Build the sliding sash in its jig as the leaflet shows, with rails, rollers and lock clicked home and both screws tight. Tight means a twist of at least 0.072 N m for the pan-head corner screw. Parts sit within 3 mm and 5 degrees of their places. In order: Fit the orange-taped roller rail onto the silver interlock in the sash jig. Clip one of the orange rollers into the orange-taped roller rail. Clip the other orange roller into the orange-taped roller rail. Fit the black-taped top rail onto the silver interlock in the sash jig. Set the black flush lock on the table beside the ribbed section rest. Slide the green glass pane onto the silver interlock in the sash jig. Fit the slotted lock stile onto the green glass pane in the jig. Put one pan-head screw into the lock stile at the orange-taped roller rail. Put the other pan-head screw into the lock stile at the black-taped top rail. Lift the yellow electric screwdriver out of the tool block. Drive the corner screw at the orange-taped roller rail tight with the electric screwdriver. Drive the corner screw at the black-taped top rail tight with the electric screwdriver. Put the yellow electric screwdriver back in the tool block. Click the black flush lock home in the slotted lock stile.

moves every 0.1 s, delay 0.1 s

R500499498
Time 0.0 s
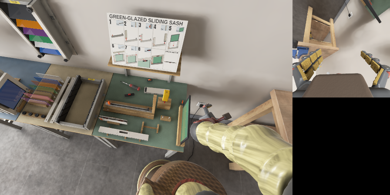C562 R594679319563564544451489587132e547542240 E532562

B500502501
B498506503
R500498499 B496511507
B495517510
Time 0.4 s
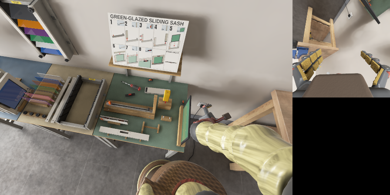C562 R593679319563565544451489587132e547542240 E532562

B494522513
B492527516
B490532520
B488536522
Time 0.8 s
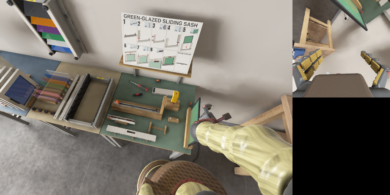C562 R593679319563564544451489586132e548542240 E532562

B487540524
B486543526
B486545527
B485547528
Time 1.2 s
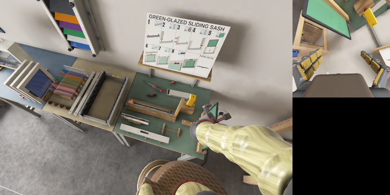C562 R593679319563564544451489587132e549542239 E532562

B484549529
B484549529
B485549529
B485548529
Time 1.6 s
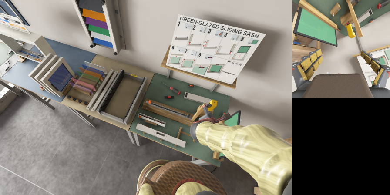C562 R594679319563564543451490587132e550542239 E532562

B485546528
B486544527
B487541525
B488538523
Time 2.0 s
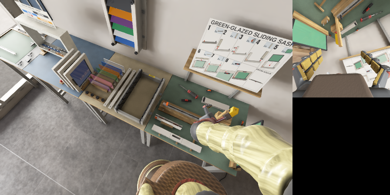C562 R594679319563564543451490587132e550542239 E532562

B489534520
B490530518
B492525515
B494520512
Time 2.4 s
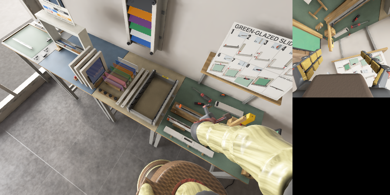C562 R594679319563564543451490587132e550542239 E532562

B496514508
B497509505
hold
hold
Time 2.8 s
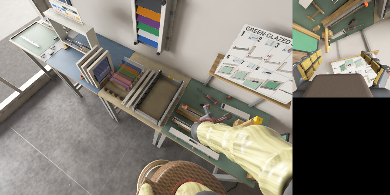C562 R595679319563564543451490587132e548542240 E532562

hold
hold
hold
hold
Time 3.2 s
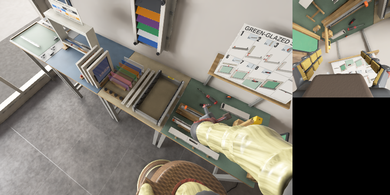C562 R594679319563564543451489587132e547542240 E532562

R500500498
R501503498e500505501
R501508498e500510501
R501513498e500515501
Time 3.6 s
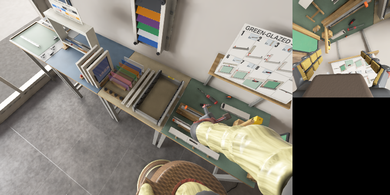C562 R594679319563564544451489587132e547542240 E532562

R500517498e500518502
R500521498e500521504
R500524498e500524506
R500523499e500524503
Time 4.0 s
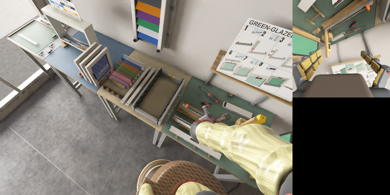C562 R594680319563564543451490587132e547541241 E532562

R500521499e500523501
R501519498e500522500
R501519498e500521500
R500520498e500522501
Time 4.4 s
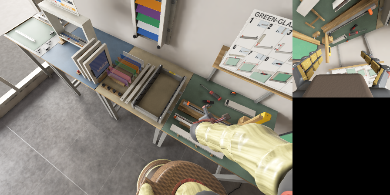C562 R594681319563564543451490587132e547542242 E532562

R500520499e500522502
R500520499e500522502
R500519499e500521501
R500519498e500521501
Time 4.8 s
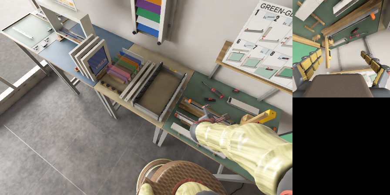C562 R594681319563564543451490587132e547542242 E532562

R501518498e500520501
R501518499e500520501
R500518499e500520501
R500518499e500520501
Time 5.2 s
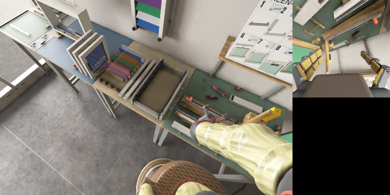C562 R594681319563564543451490587132e547542242 E532562

R500518498e500520501
R500517498e500519500
R500517499e500519501
R501517499e500519501
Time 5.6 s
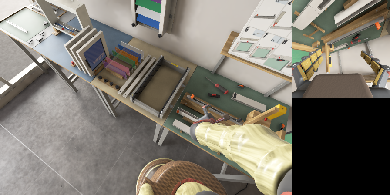C562 R594681319563564544451490587132e547542242 E532562

R501518499e500519502
R500517499e500519501
R500517498e500519501
R500516498e500518501
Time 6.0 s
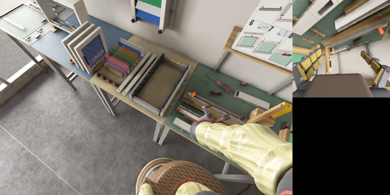C562 R594681319563564543451490587132e547542242 E532562

R500515499e500517501
R500513499e500516499
R501509499e499514496
R501504498e499508497
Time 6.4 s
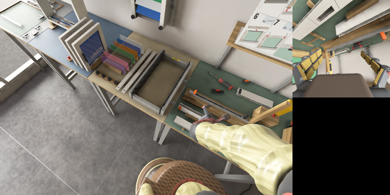C562 R594680319563564543451490587132e547542241 E532562

hold
R500499499e500501502
Re500501503
hold
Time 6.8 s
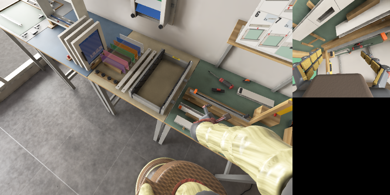C562 R594680319563564544451489587132e547543240 E532562

hold
E492498
E470494
E437487
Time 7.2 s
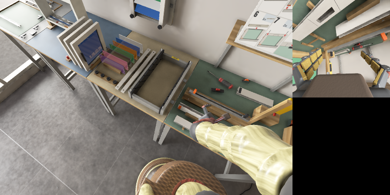C562 R592680320562564545449490586132e547543241 E531562

E404480
E379474
E369472
E374474
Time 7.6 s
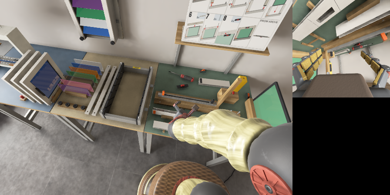C557 R552681350539564566420490559132e542544259 E508557

E395478
E429485
hold
hold
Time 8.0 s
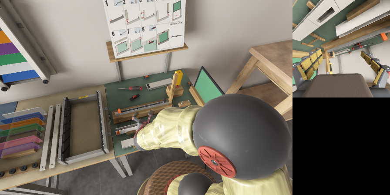C552 R499682360508564576403490520132e528545274 E483552

hold
hold
hold
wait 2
R502501500497501503500
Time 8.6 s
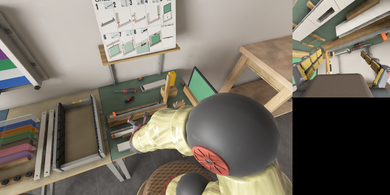C551 R496682360506564576402490517132e527545275 E481552

R503504500494503506500
R505507500491505509500
R505509499489505511460
R505509499488506512460
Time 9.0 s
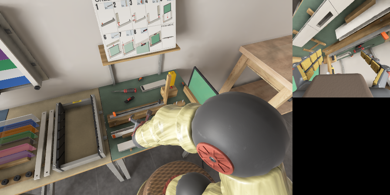C551 R497685361503572569404482523132e529545274 E481552

R505508498487506513460
R504507498487506512500
R504507499487506512500
R503507499487506512460
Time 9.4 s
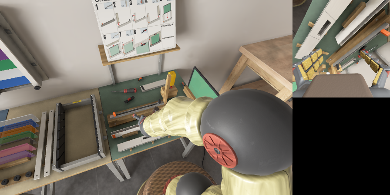C551 R498689360494584554412470536127e532543275 E481552

R504506498487506512460
R504504498487506511460
R504504498486506511460
R503503499486507511460
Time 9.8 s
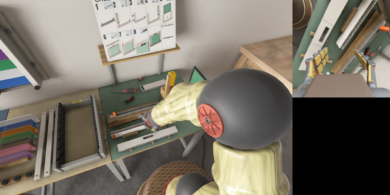C551 R499692360482591538422464551093e531541281 E481552

R502502500487507511460
R502500500487506511465
R503499500486506511500
R503499501486507511500e507504527
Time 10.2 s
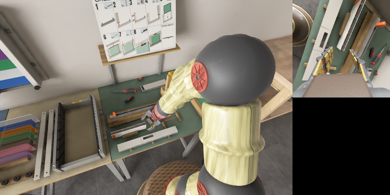C551 R500693360470593521434464566056e531537295 E481552

R502500501486507511500
R501500501486507510500
R500501502486507510500
R499502502486507509500
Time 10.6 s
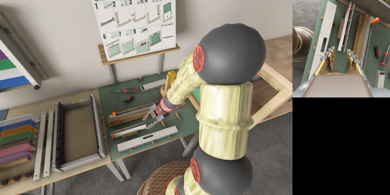C551 R500693361457590505447470579044e534538306 E481552

R498503503486507509500
R497503502486507509500
R496505501485507508500
R496506501485506507500
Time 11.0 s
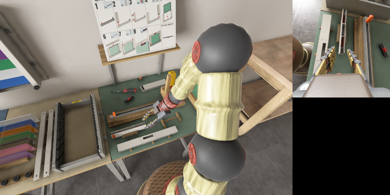C551 R499695362445583491460482590044e538544318 E481552

R495506500486505507500
R497505500489504505500
R498503499493503503500
hold
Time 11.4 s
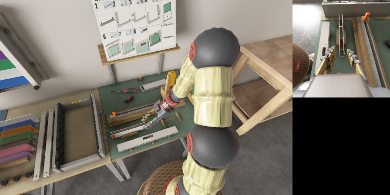C551 R498698362437575480467497594044e540551329 E481552

hold
R500499499500500500500
hold
R499500500
